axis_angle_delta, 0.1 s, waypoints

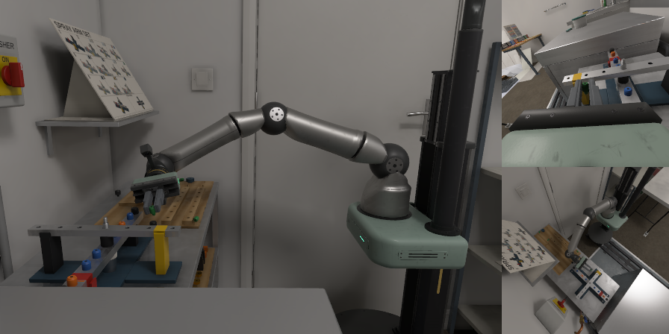R 693 302 129, -14 97 -20, 98 10 -18, 12. Base. Camera 478 1070 403, -1 -97 -23, -100 1 1

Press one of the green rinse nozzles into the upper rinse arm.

position: -1.0 6.0 1.0; rotation: 0.82 -0.57 0.04 15.8; gripper: 0.0
base: 0.0 0.0 0.0
